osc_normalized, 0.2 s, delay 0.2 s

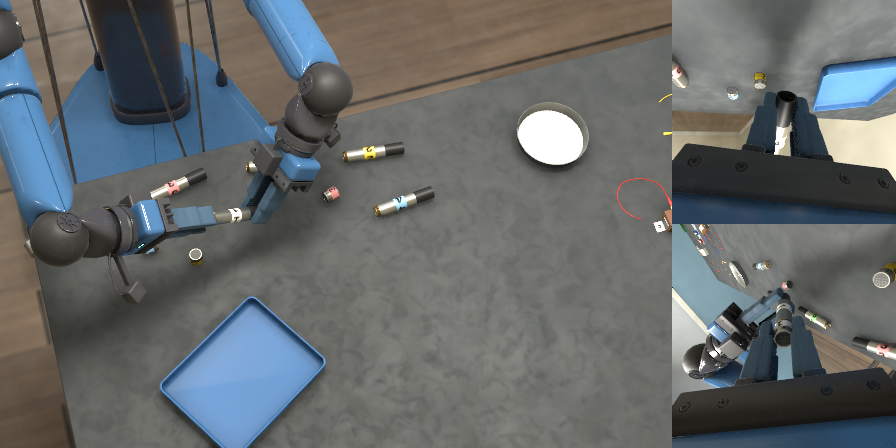R 525 108 151, -28 80 -53, -7 -56 -82, 19. L 493 192 103, 41 -50 -76, 88 44 19, 19. Base. Camera 1209 155 1553, -42 9 -90, 13 99 4

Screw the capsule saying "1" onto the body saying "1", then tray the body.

[0.003, -0.001, -0.002, -0.185, 0.537, -0.356, 0.76, 0.000, 0.000, 0.000, 0.000, 0.000, 0.000, 1.00, 0.000, 0.000, 0.000]
